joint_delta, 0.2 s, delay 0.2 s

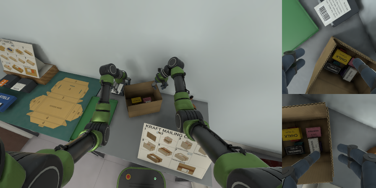R joints -5 39 64 41 -102 86, 692 -98 226, 10 3 -99, 27 -96 0, 34, tips 0 -26 146, 12 24 146, -12 25 147. L joints 0 26 85 28 -80 132, 678 171 227, 7 2 -100, 65 -76 3, 94, tips 0 56 145, 12 -55 147, -12 -55 147. Torso joints 739. Base. Camera 109 4 935, 59 3 -81, 6 -100 0

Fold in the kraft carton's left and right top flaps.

R501499483498513487500t500500500i500500500m500500500 L498494489498518498463t500479500i500519499m500520499 B500500500
